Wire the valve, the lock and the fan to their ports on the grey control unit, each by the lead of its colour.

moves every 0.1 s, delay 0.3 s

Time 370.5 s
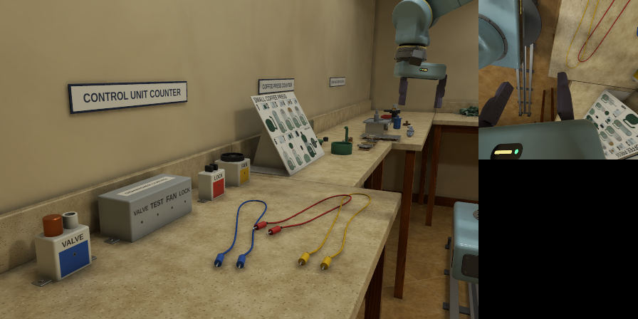C511 R599514485492599492400492503072e669437448

hold
B500500503
B500500512
B500500525
B500500538
B500500548
B500500556
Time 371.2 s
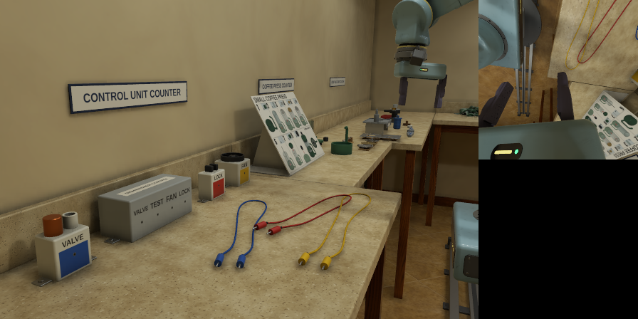C511 R598514482492599491400492499072e669437448

B500500564
B500500571
B500500574
B500500576
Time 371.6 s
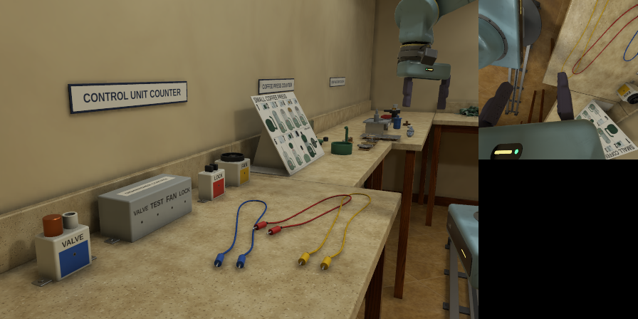C511 R596514469494599490402492483072e672437447

B500500576
B500500572
B500500567
B500500561
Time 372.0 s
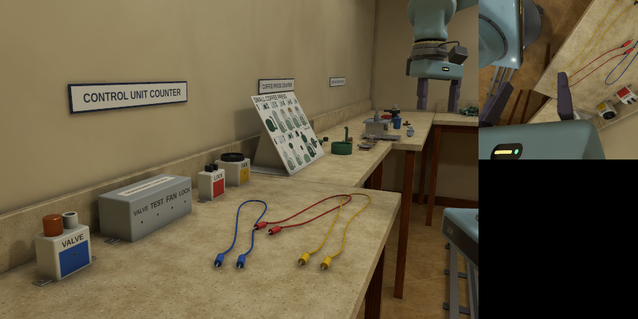C511 R598514450496599489408492461072e676437446

B500500554
B500500544
B500500533
B500500521
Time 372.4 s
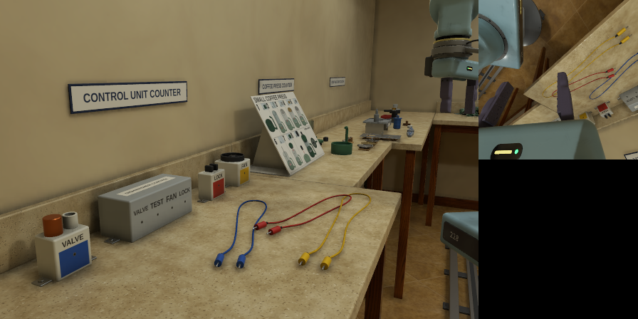C511 R602514436498599489418492444072e680437447

B500500509
hold
hold
R500502500 B500500501
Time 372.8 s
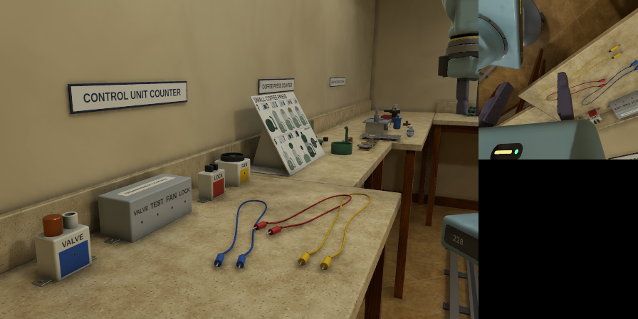C511 R604514430499599489422492438072e681437447

R500508500e500508500
R500516500e500517500
R500522500e500522500
R500524500e499521500
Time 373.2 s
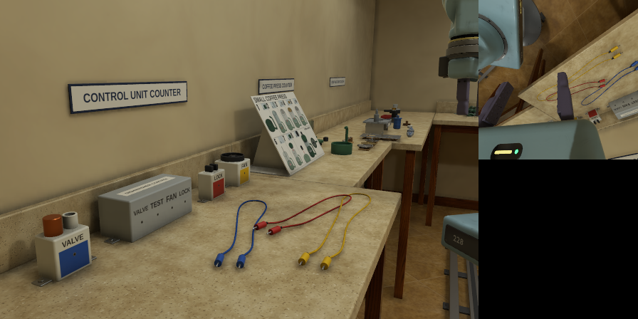C511 R604516430499599489422492438072e681438447

R500525500e498521500
R500520500e500520500
R500513500e502520500
hold
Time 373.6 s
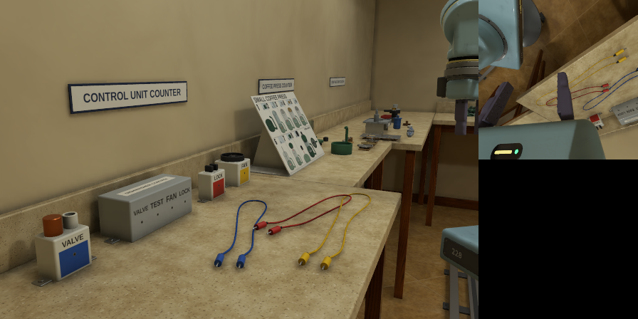C511 R604526430499599489422492438072e680448447

hold
hold
hold
hold
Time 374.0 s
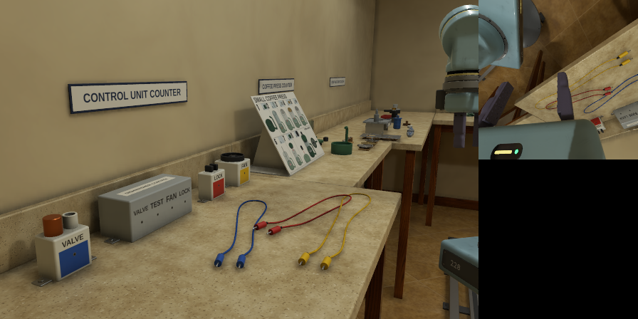C511 R604529430499599488422492438072e681453447

hold
R498500500499501500500
R495499499498502500500
R491498499496504500500
R486497499493506500500e487496509
R481496500492507500500e483496513
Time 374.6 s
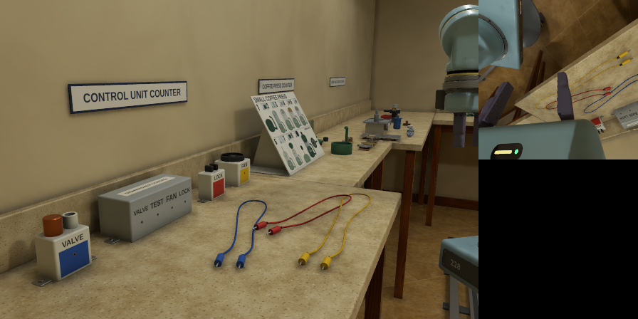C511 R603529430499599488421492439072e680452447

R477496501490509500500e479496514
R473496501489511499500e476496514
R468496503488513499500e472497514
R465499505488515498500e469498514
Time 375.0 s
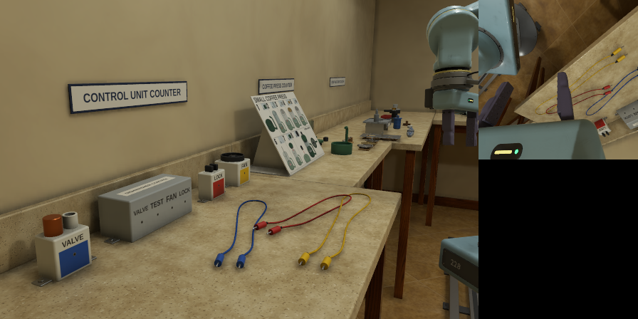C511 R597528430498597478416486448072e673451452

R462500507488517498500e466499515
R458503509488518497500
R456506512489519497500
R452510515489520496500
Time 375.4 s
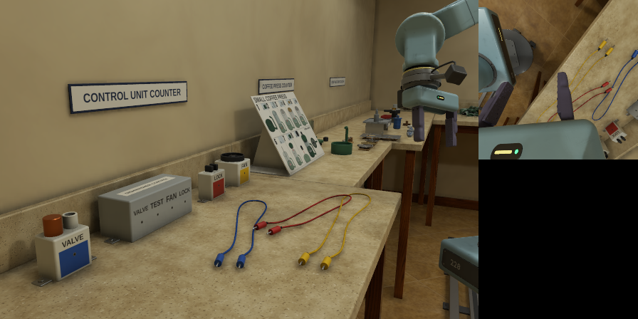C511 R582527431494592461406481470072e659450458

R452513517490521496500e457508509
R452517519491521496500e459509505
R453520520493521496500e458511504
R455523524495522496500e460513503
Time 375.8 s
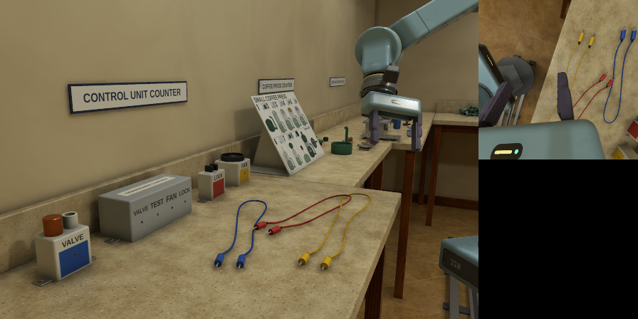C511 R562530437486585449401485501072e641452463

R459525523496521496500e462514500
R462526523497519496500e463515498
R464526524498518497500e466516497
R469525522499517497500e470516496
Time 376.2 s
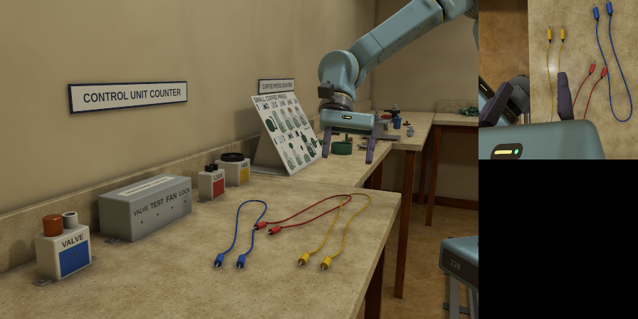C511 R542539446475582448406493534072e623457464

R474523520500515498500e474515495
R477521519501513498500e477514495
R480518517501511498500e480512495
R484516514501510499500e483511495
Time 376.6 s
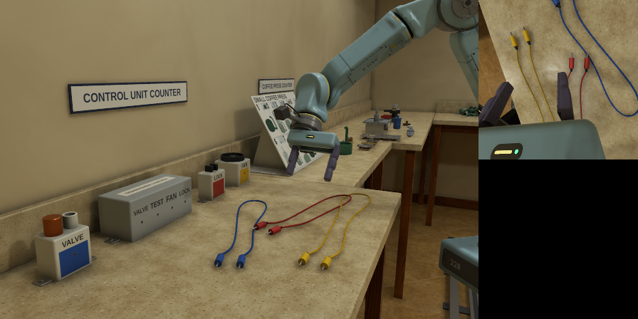C511 R527550455466582454419500558072e609464462

R488512511501508500500e488508496
R492508508501505500500e492506497
R495504505501503500500
R498502501
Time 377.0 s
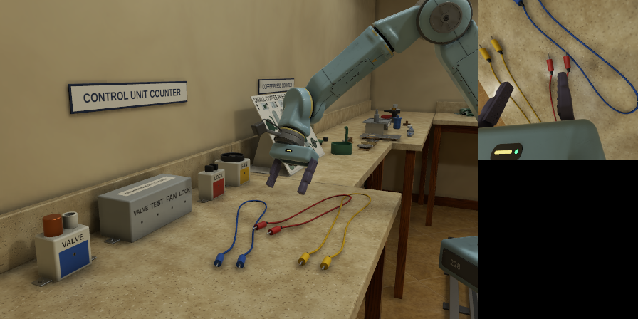C511 R519558462461583461429500571072e601469460

hold
hold
R500507501500499500480
R499515502500498500460
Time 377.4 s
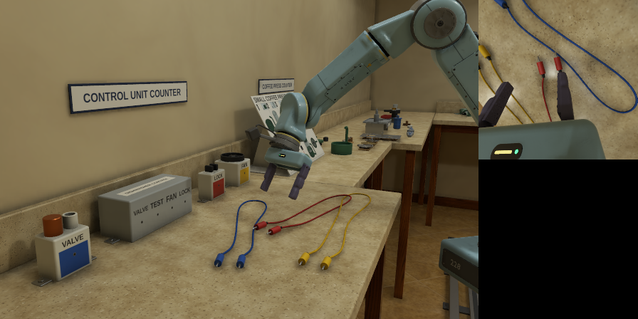C511 R517560464460584463432500573072e600470460

R497522502500497500460
R497523500500497500460
R495524499500497500500
R494523496500497500460
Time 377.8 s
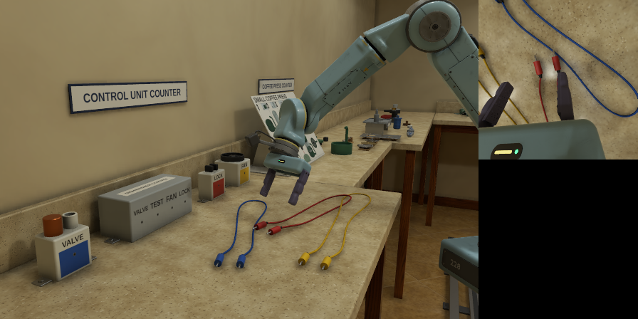C511 R516566464461584462430500571072e597473461

R494520495500498500464
R495515495
R497508498
R499502499
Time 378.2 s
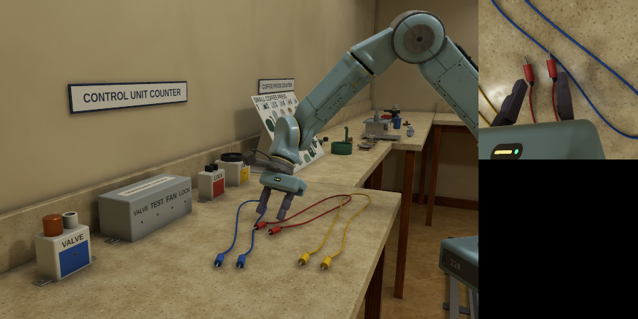C511 R514575463462584460427500569034e591478462

hold
hold
R500502498
R499504497500501499500
R499505497
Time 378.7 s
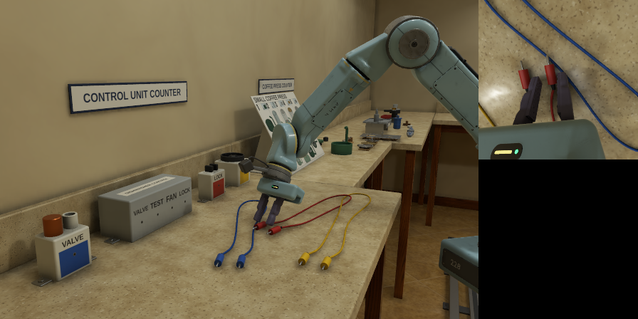C511 R513577462462584460427500569025e589480462

R499503498500500500500
hold
hold
R500501499500500500475
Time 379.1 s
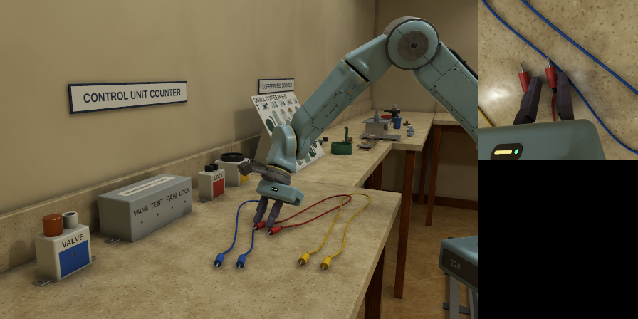C511 R513579461463584461428500569025e589480461

hold
hold
hold
hold
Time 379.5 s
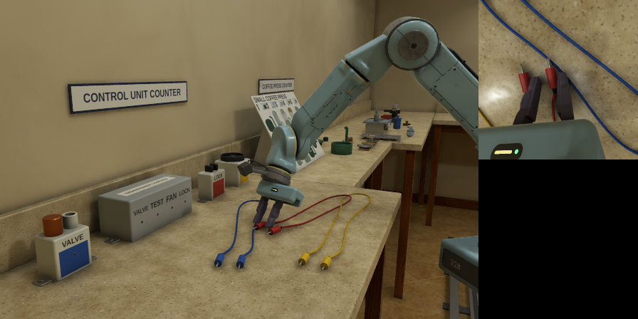C511 R513579461462584461428500569021e589480461

hold
hold
hold
R500495500
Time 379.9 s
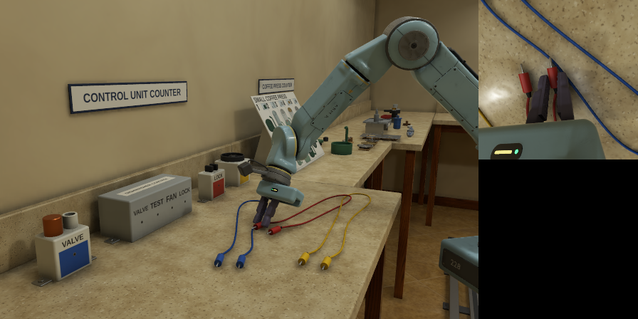C511 R513579461462584461428500569012e589480461

R499488500499502499500
R497485501498507499500
R495486502498511498500
R493487504497514498500
R491487504496516498500
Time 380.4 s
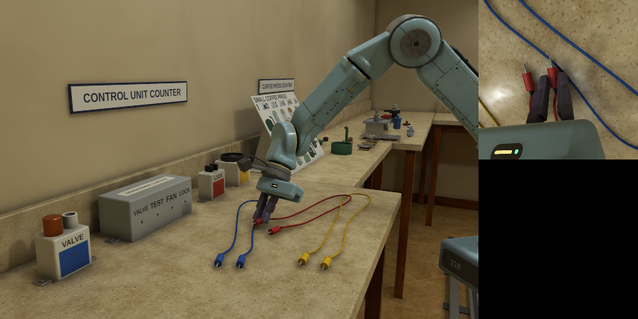C511 R512575461462584461431502573012e590479460

R489488505496517497500
R487489506496517497500
R485491507496517498500
R485494507496517499500
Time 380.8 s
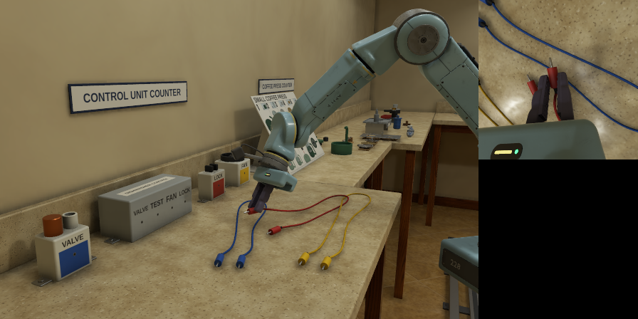C511 R509569463456584467450508586012e592477456

R484495507496517499500
R484496508496517499500
R484498508496517500500
R484500507495516500500
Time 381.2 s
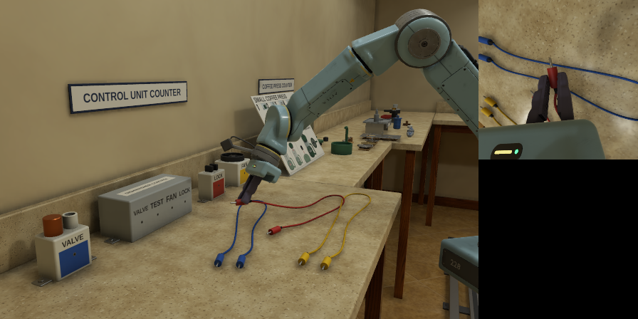C511 R502566466451583474474515595012e590479453

R484501508495517500500
R484503508496517500500
R484504507496517501500
R485505508496517501500
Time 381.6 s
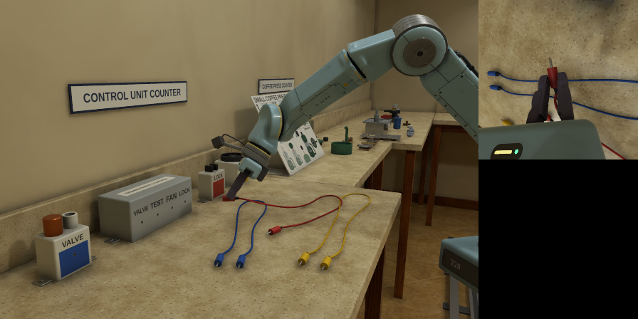C511 R495566470446582481500522598012e587483449

R486506509496517501500
R486507507495516501500
R488508506496514502500
R491508505497512502500
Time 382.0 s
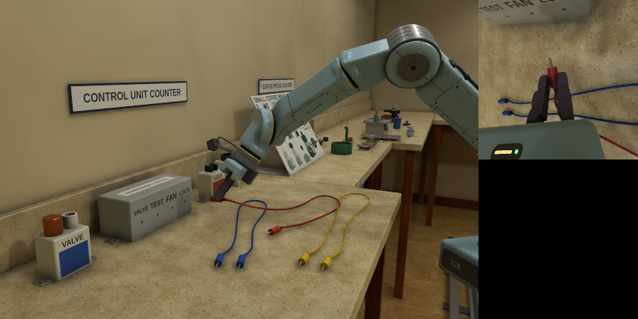C511 R488568473441581491525528593012e583489445

R494507503498509501500
R496505502499506500500
R498503502
hold
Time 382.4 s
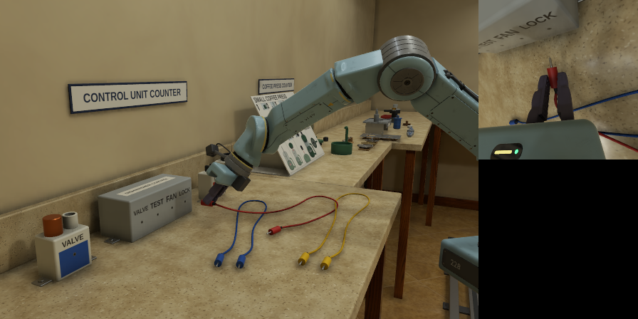C511 R484571475439579498541534585012e579494442

hold
hold
R495500503500500501500
R489500506
R487501507
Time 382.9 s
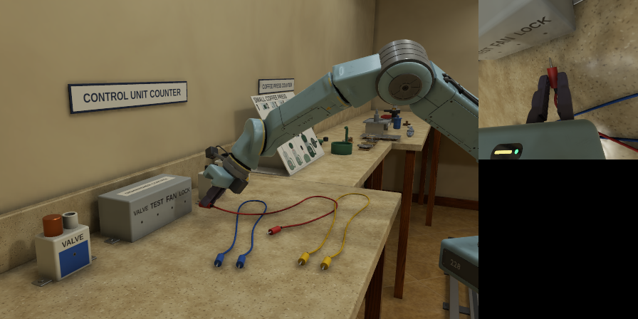C511 R483572476439579499543534584012e579495442

R489501506
R491500505
R492500504
R493500503
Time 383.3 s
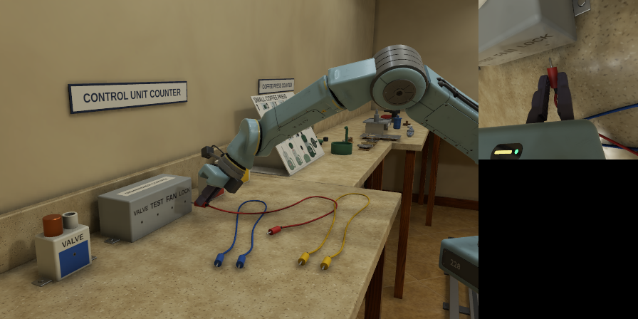C511 R479572478438579499543534584012e576499444

R494499503
hold
R498500501
hold
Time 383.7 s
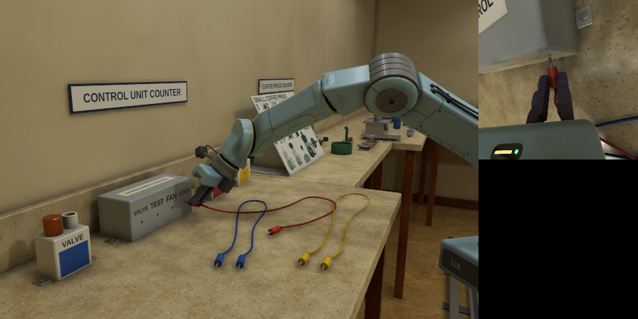C511 R476572479438579499543534584012e574502445

hold
R496500502500501501500
R494499503
R493499504501500502500
R491499505
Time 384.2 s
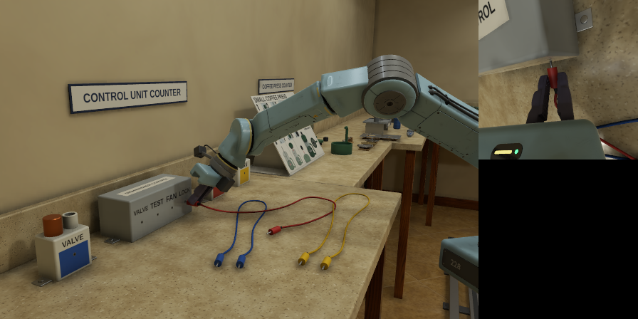C511 R475572480438579499543534584012e574502445

R490498506501501502500
R490498506
R491498505501501503500
hold
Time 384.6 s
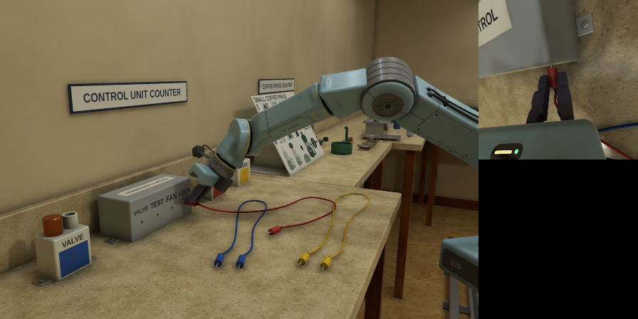C511 R473572481438578499542534584012e573504446

hold
R494499504
R495499503
R498499501500501501500
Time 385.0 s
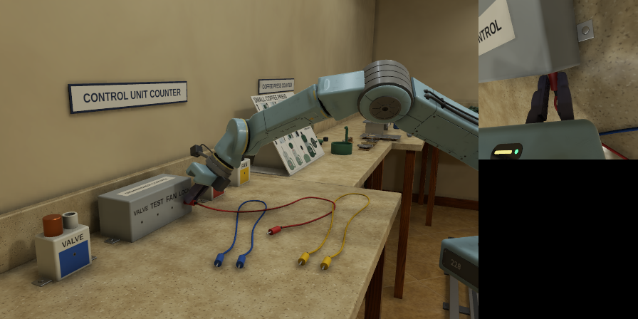C511 R472572481437578499542535584012e572505446

R501500499500500499500
R502500499
hold
hold
R502500499499500499512
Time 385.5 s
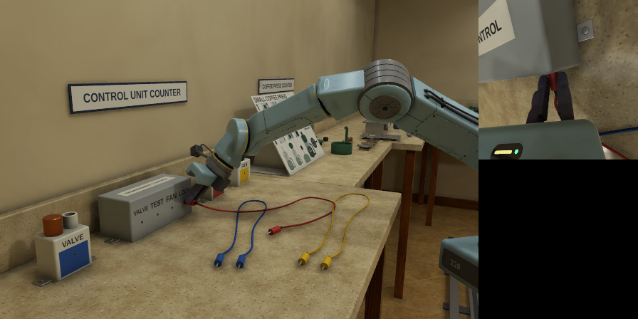C511 R472572481438578500543534584012e573504446

hold
R501499499500500500500
hold
R500500499
hold
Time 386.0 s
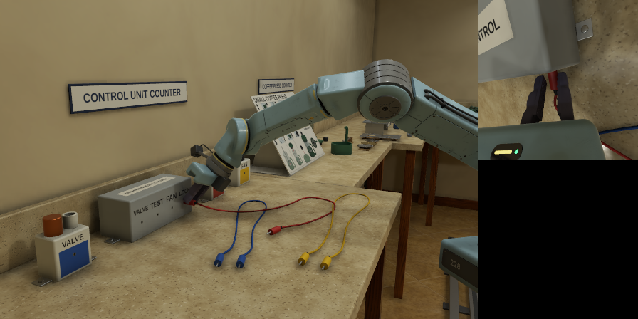C511 R473572481438579499543535583025e573504446

hold
R506493500
R512487501500499500500
R516483500501494499500
R517485497503489498500
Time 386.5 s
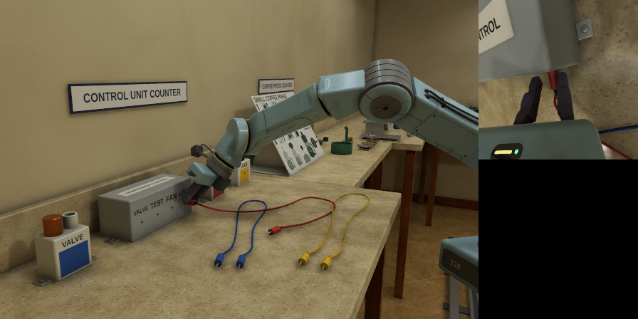C511 R474571481438579499543534584024e573503446

R521486494504485498500
R524489492505483499500
R527492491505482499500
R527495490505482498500
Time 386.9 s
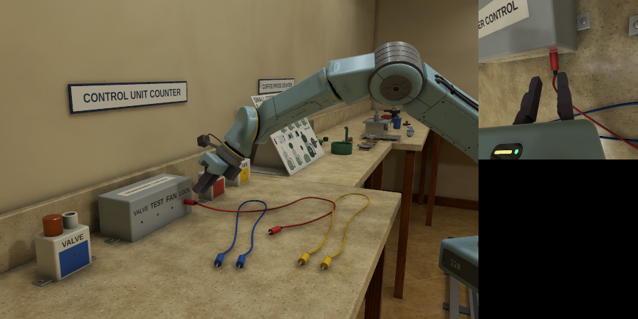C511 R481564479440580493531531590024e579493448

R528497489505481499500
R528498489505482499500
R527499489505482499500
R527501488505482500500
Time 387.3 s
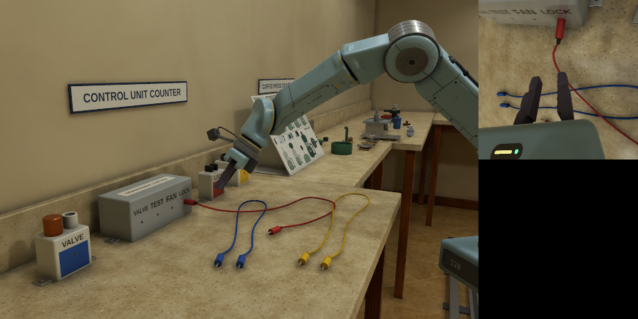C511 R494562475444581483504523597024e587483451

R527502489505482501500
R528503488505482501500
R527504488505482501500
R527505487505482501500
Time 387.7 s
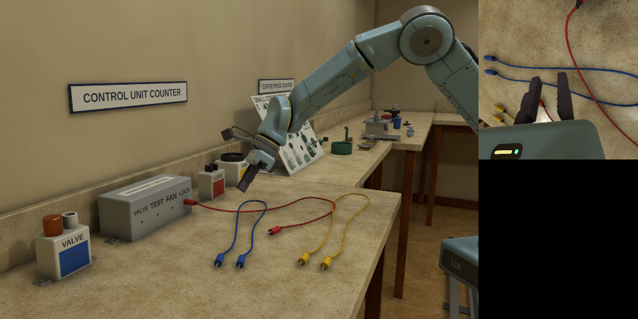C511 R506562470449583475477515596024e594476454

R526506487505482502500
R524507487505482502500
R522509487504484502500
R517509489503487502500
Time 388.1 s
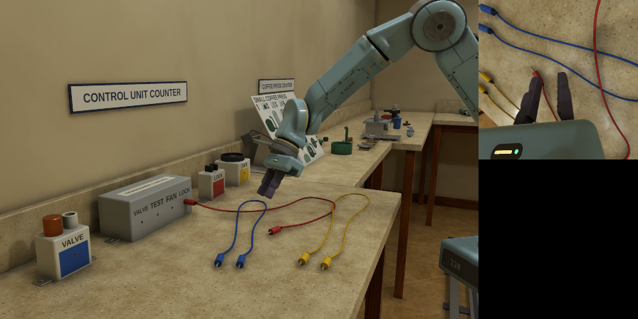C511 R517564465455583469452507587024e600470457

R510509492502490501500
R504508494501493501500
R501505497501496500500
hold
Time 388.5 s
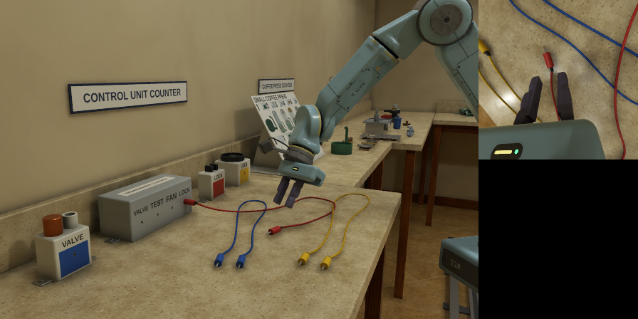C511 R525568460459584464434501575024e602469459

R500499500500500500500
hold
R499501500
R496506497500499500500
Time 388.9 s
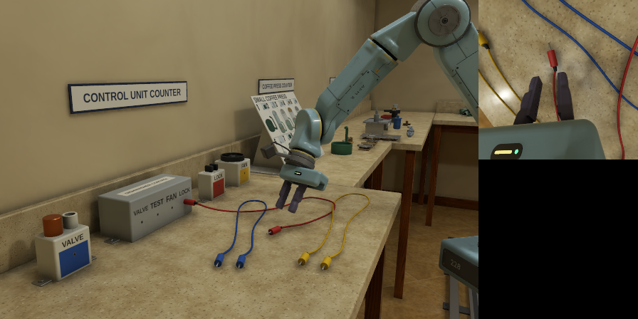C511 R525569459460584463432500573024e601469459

R493512495500497500500
R491517493500496500500
R490518492499497500500
R491516492499498500500
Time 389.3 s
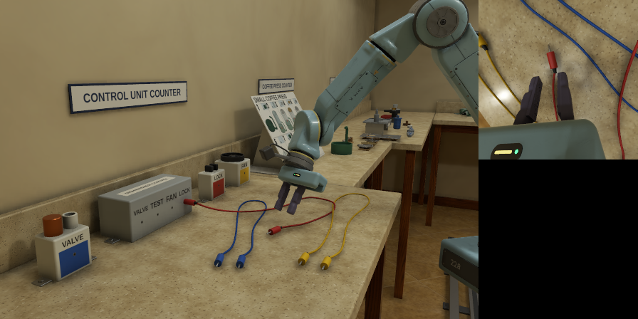C511 R524571458461584462430500572024e599471459

R494513494
R497506497
hold
hold
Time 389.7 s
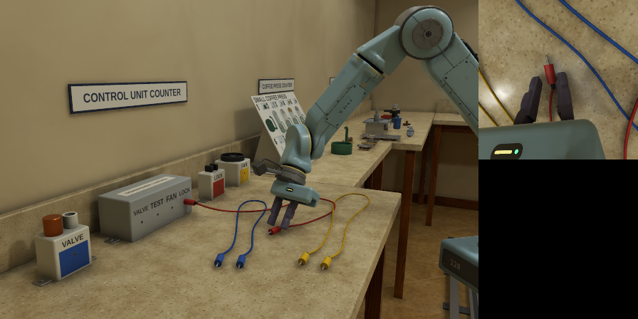C511 R520578455462584460428501569024e593476459

hold
R501502498501500501500
R502503496501500501475
hold
hold
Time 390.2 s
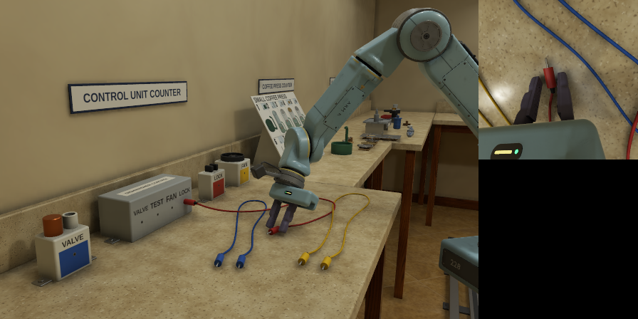C511 R520579455462584460428500569024e593476459

hold
hold
hold
R500499500
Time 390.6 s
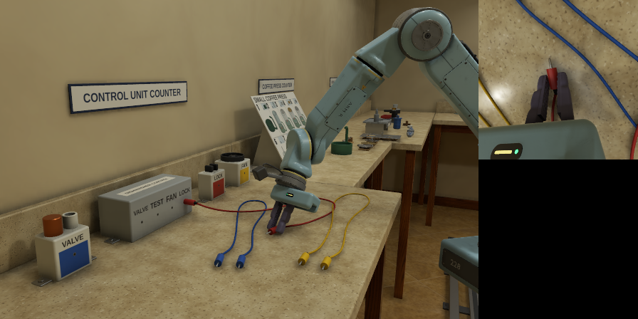C511 R520579454462584461428499569013e593476458

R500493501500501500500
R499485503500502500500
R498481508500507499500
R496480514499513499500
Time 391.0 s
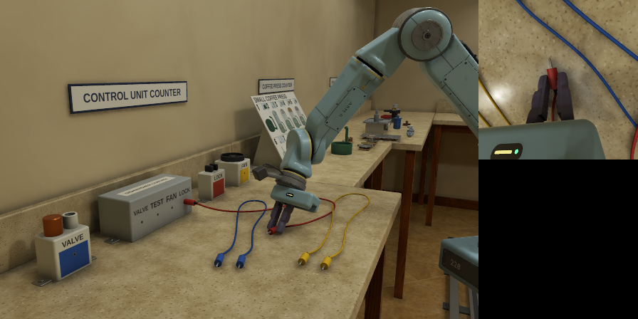C511 R520579454462584461428499569012e594476458

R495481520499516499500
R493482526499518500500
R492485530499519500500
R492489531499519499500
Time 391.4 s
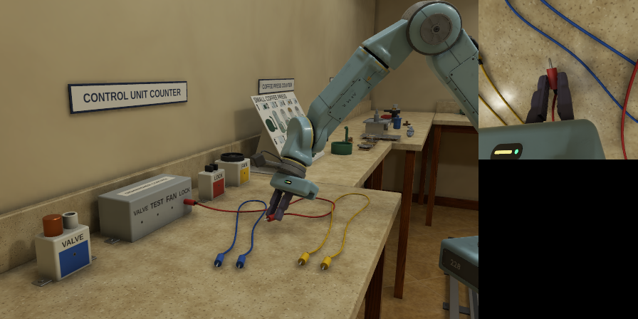C511 R519571458458584466438501579013e598472457

R492492532499518499500
R492495532499518500500
R491497534499519500500
R491499533499519500500
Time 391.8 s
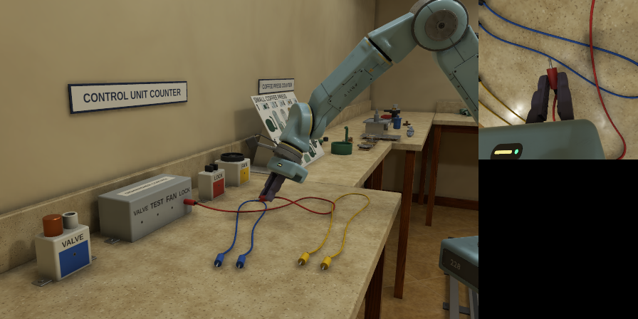C511 R516565471450584478463503593012e599471456

R491500533499519500500
R491502533499519500500
R490504533499518500500
R490505532499518500500
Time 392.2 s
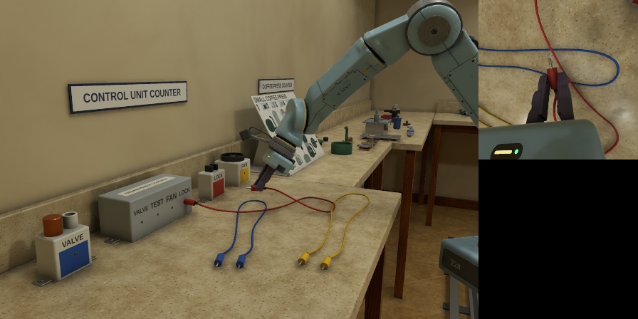C511 R512564486446584491491505599012e596474456

R490507531499519500500
R489510529499519501500
R489512525499516501500
R490512520499514501500
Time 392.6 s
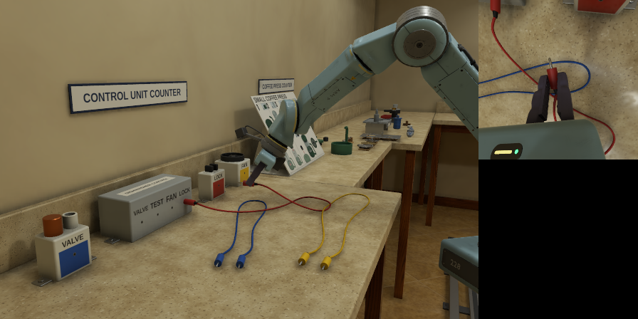C511 R507565500446584505519507598012e589481455

R492510514499510500500
R494509508500507500500
hold
R499501500
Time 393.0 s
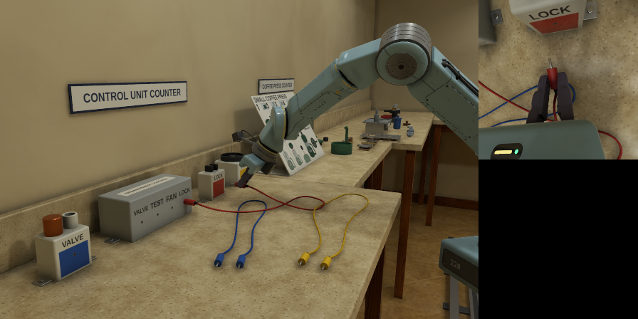C511 R503570510448584516541509591012e581489454

hold
hold
R494500503500501500500
R489500507499502500500
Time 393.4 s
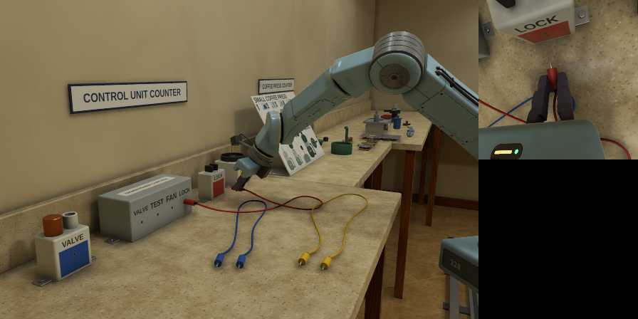C511 R501572512448584518545508589012e580491453

R487501508
R489500506
R490500504
R492500504
